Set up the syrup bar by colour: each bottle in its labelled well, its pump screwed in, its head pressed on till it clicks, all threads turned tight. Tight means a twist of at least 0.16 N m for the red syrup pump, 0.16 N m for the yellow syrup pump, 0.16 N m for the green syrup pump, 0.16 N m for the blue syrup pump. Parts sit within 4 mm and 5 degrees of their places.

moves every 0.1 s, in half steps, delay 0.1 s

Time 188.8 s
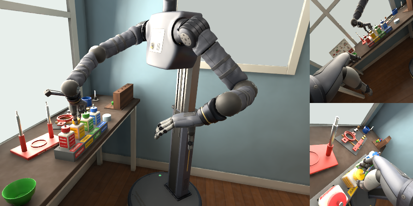C520 R404614480500600500486500599029t512525624i525569625m506568625r490543556l478542551e422537526 L521593401475596508592526471096t515512623i521394624m504394625r487393622l472396602e597560451

R496500502500532500500
R498500501500524500500
hold
Rt517524492i496486496
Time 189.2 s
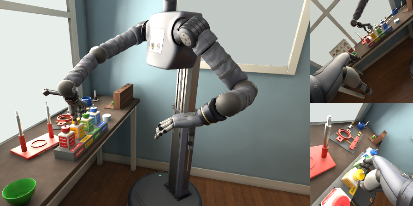C520 R404614480500600500499500600028t510525624i525569625m506568625r490543556l478542551e424537525 L521593401475596508592526471096t515512623i521394624m504394625r487393622l472396602e597560451

hold
Rt514518495i497489497m500493497
Rt505506499i499496499m500498499
Rt500499500i500501500m500501500
Rt500498500i500502500m500502500
R498500501500504500500t501497500i500504500m500503500
Rt502497500i500504500m500504500
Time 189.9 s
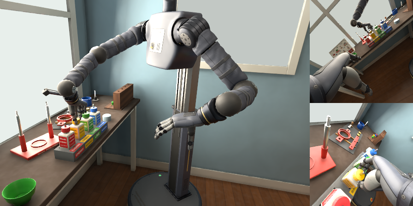C520 R403614481500600500500500600032t508523624i526571625m506570625r490543556l478542551e424537525 L520593401475596508592526471096t515512623i521394624m504394625r487393622l472396602e597560451

Rt502497500m500502500
Rt501498500i500501500
hold
hold
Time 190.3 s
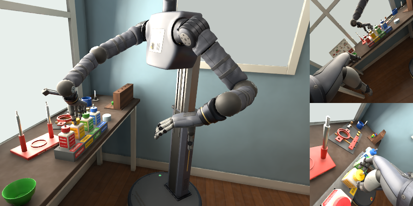C520 R403614481500600500501500600039t510520624i526574625m506573625r490543556l478542551e424537525 L520593401475596508592526471096t515512623i521394624m504394625r487393622l472396602e597560451

hold
hold
R502500499
hold
hold
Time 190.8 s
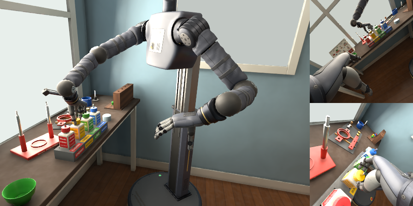C520 R404614480500600500501500600039t510520624i526574625m506573625r490543556l478542551e424537525 L520593401475596508592526471096t515512623i521394624m504394625r487393622l472396602e597560451

hold
R500498500500484500500
R500498500500468500500
R498500501498452501500
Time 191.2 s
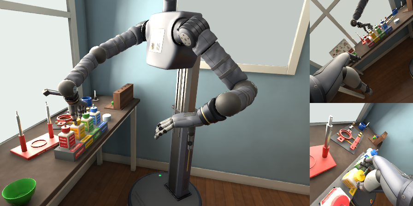C520 R404614480500600500489500599039t510520624i526574625m506573625r490543556l478542551e423537526 L520593401475596508592526471096t515512623i521394624m504394625r487393622l472396602e597560451

R498500501500442500500t502500500i499500500m500501500r500498504l500498504
R501500502500446500500t503500500r500499503l500499503e478484520
R500498500500460500500r500499503
R498484501500478500500r500500502l500500502
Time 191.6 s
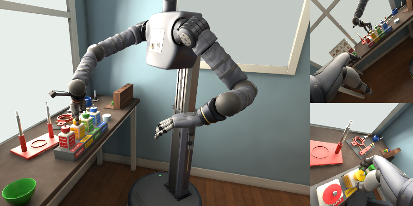C520 R403614480500600500454500589039t512519624i525574625m506573625r490542559l478541554e419534531 L520593401475596508592526471096t515512623i521394624m504394625r487393622l472396602e597560451

R500468500
R500462500r500500502
R500466500t501500500r500499503l501500502
R498480501i499500500r500498503
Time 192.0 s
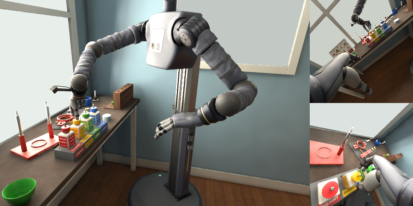C520 R403607480500600500451500587039t513520624i525574625m506574625r490541562l478540556e416531532 L520593401475596508592526471096t515512623i521394624m504394625r487393622l472396602e597560451

Rt502500501r500499503
R500500500r500500502l500500502
Rr500500502
hold
Rt500497500i499504501m500496498r500500501l500499501
Rt500487501i497515502m499484488
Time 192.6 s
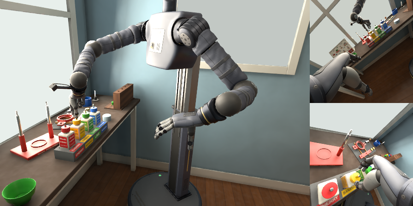C520 R403606480500600500451500587039t515519625i524574625m506573625r490540565l478540558e416530533 L520593401475596508592526471096t515512623i521394624m504394625r487393622l472396602e597560451

Rt500476500i495525500m499471468
Rt500473498i494526497m500476459l501499501
Rt500480497i494517496m501487464
Rm501498484
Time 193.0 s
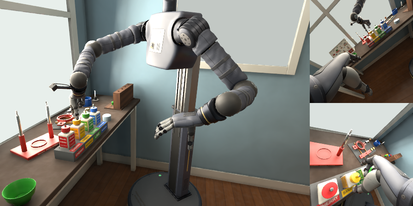C520 R403606480500600500451500587063t515495624i518601625m505544588r490540566l479539560e416530533 L520593401475596508592526471096t515512623i521394624m504394625r487393622l472396602e597560451

Rm501499494
Rm500500497
hold
hold
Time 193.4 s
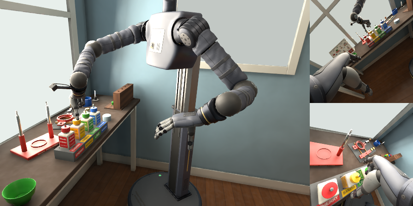C520 R403606480500600500451500587072t515488623i515606623m506543575r490540566l479539560e416530533 L520593401475596508592526471096t515512623i521394624m504394625r487393622l472396602e597560451

hold
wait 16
R500484509500496500500t501511502i500488502
R496468521498486501500t501518502i500481502
R488462553497468503500t500517501e456462569
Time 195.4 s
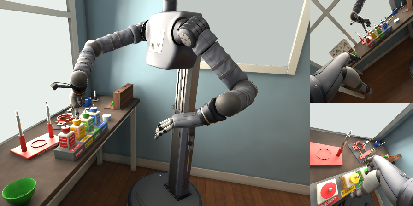C520 R403602482499600499447500585057t515497624i515595625m506543575r490540566l479539560e413528536 L521593401475596508592526471096t515512623i521394624m504394625r487393622l472396602e597560451

R481464587498452505500t500512500i500487500e446450606
R479466607495440504500t500513500i500488500e450444631
R480470614494436502500t500516500i500488500
R483478612494434502500t500505500i500495500
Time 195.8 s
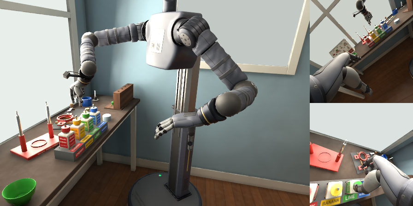C520 R398595503497600495417500556031t515515625i515578625m506543575r490540566l479539560e403517563 L520593401475596508592526471096t515512623i521394624m504394625r487393622l472396602e597560451

R488482608494434502500t500506499i500494499m500500499r500500499l500500499
R490488607494434502500t500499500i500497500r500500501e521458670
R491492611494434501500t500502500i500496500e548462680
R494498616493434499500t500503500r500500501e578468689
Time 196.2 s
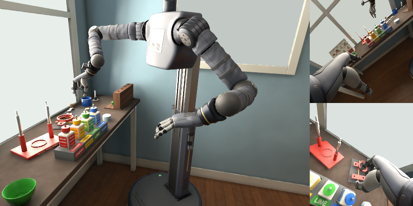C520 R396592526499599490400500509025t515518624i515574625m506543574r490540566l479539559e407508600 L520593401475596508592526471096t515512623i521394624m504394625r487393622l472396602e597561451

R497504619493434499500t500502500
R501510613493438499500t501511498i501489498m500500499r500500498l500501499
R505512607493442499500t500502500i500499500m500500501r500500499l500500501
R503512588495452498500t500507499i500494499m500501500l500501500
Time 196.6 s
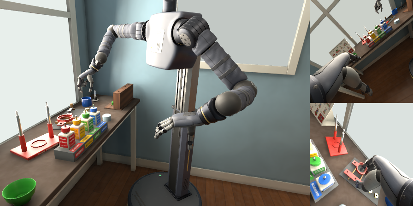C520 R396594551506599486407501463015t516525623i516567624m506543573r490540565l479539559e433506634 L520593401475596508592526471096t515512623i521394624m504394625r487393622l472396602e597561451

R500510565496466500500t499497501i499504501m500500501r500500501l500500501
R500510550497472499500e548494529 Le501500502
R503510547499474498500m500500501e532488519
R504512549498474496500e523484512 Le499498498
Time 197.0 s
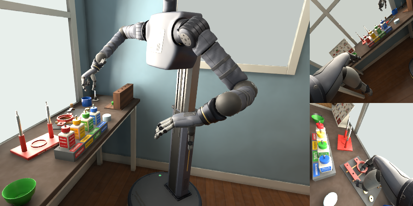C520 R397597563511598486418501443019t515523624i515570625m506543574r490540566l478539560e445506643 L520593401475596508592526471096t515512623i521394624m504394625r487393622l472396602e597560451

R502508545497474499500i500501500e517486510
R502510540497476499500e511488504 Le502498499
R503510536497478499500e508492503
R504512535499478498500e509498505
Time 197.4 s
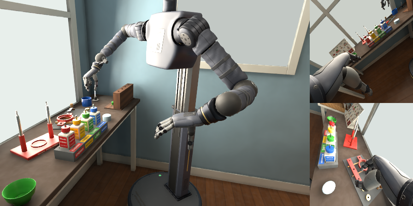C520 R398599572515598486429501430020t515523624i515571625m506544574r490540566l478539560e448503644 L521593401475596508592526471096t515512623i521394624m504394625r487393622l472396602e598560451

R504510535499478498500e508500503
R504510535499478498500
R506512539497476499500
R509520557497464497500
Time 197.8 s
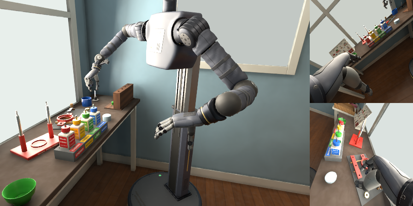C520 R399601580518598488442501419020t515522624i515571625m506544574r490540566l478539560e450504645 L520593401475596508592526471096t515512623i521394624m504394625r487393622l472396602e598560451

R512528573498452494500
R517536584498442494500
R520542592498436494500
R523548593499434494500
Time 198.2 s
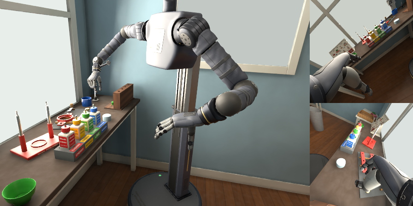C520 R403608599525597495478500402020t515522624i515571625m506544574r490540566l478539560e444506642 L521593401475596508592526471096t515512623i521394624m504394625r487393622l472396602e598560451

R526552591499432494500e435524456
R528556590501432493500e441542454
R533560590503432492500e453556457
R536564589503436492500e465564459
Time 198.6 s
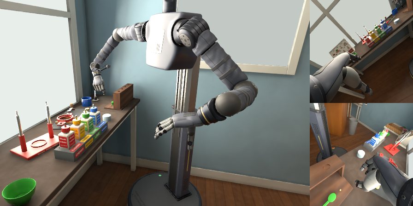C520 R409620619529595509528500404020t515522624i515571625m506544574r490540566l478539560e432514633 L520593401475596508592526471096t515512623i521394624m504394625r487393622l472396602e598561451

R535566585504440494500e474568461
R528558564503454497500e487562471
R519546538502474499500e496548480
R510528518502490499500e502530488
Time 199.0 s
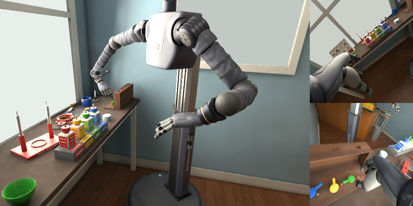C520 R415633633528594519557500418020t515522624i515571625m506544574r490540566l478539560e429527626 L520593401475597508592526471096t515512623i521394624m504394625r487393622l472396602e598560451

R505512507
R501502502
hold
hold
R503510501
